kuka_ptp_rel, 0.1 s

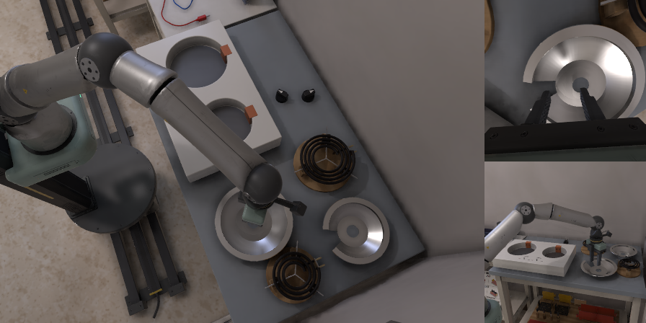R joints 26 53 -39 66 32 71 -23, 490 -471 47, 0 0 -100, -65 -76 0, 47. Torso joints 404. Base. Camera 390 -613 868, 13 31 -94, 91 -41 -1

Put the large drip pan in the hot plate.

PTP_REL {A1 0.04, A2 0.42, A3 0.31, A4 0.54, A5 0.18, A6 -0.96, A7 -0.20}
